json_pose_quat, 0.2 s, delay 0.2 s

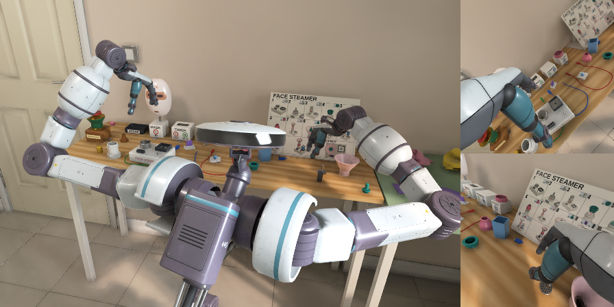R 766 -84 94, -14 28 -95, 85 53 4, 22, tips 22 29 153, 22 88 154, 8 54 93. L 447 556 275, 0 0 -100, -100 0 0, 119, tips 21 14 152, 30 -130 154, 6 -130 154. Base. Camera -558 -372 722, 80 41 -44, 47 -88 3
{"right": {"position": [0.766, -0.084, 0.094], "rotation": [0.129, -0.477, -0.865, -0.092], "gripper": 0.022, "thumb": [0.022, 0.029, 0.153], "index": [0.022, 0.088, 0.154], "middle": [0.008, 0.054, 0.093]}, "left": {"position": [0.447, 0.556, 0.275], "rotation": [0.000, -0.707, 0.707, 0.000], "gripper": 0.119, "thumb": [0.021, 0.014, 0.152], "index": [0.030, -0.130, 0.154], "middle": [0.006, -0.130, 0.154]}, "base": [0.000, 0.000, 0.000]}

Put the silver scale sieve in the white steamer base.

{"right": {"position": [0.770, -0.118, 0.115], "rotation": [0.057, -0.452, -0.888, -0.056], "gripper": 0.015, "thumb": [0.021, 0.033, 0.153], "index": [0.022, 0.084, 0.154]}}
